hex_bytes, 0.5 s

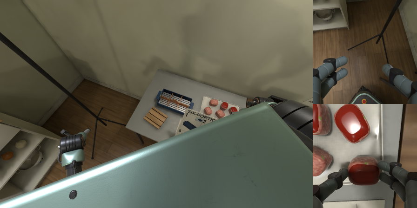R 568 815 303, 1 100 0, 93 -1 -38, 50, tips 0 -36 145, 12 30 146, -12 32 146. L -429 708 149, -41 87 28, 57 0 82, 59, tips 0 39 145, 12 -37 147, -12 -38 147. Base. Camera 877, 0 89 46, 100 0 0

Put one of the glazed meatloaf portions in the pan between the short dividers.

8E24595CD7F17FDA15B8D8008008008008008008008008007FF7FF800800800800873800800800800800800800800800800800800
